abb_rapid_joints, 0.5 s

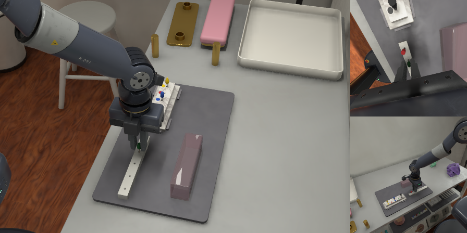R joints -39 46 86 0 48 127, 422 297 53, -1 0 -100, 100 4 -1, 13. Torso joints 454. Camera 691 -339 833, -19 68 -71, 96 27 0
MoveAbsJ [-39.2,45.7,86.3,0.3,48.4,126.6], vmax, fine, tool0;
g_MoveTo 13.1;
Set_torso [453.8];

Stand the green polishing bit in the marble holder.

MoveAbsJ [-39.2,43.7,85.8,0.3,50.9,126.6], vmax, fine, tool0;
g_MoveTo 7.7;
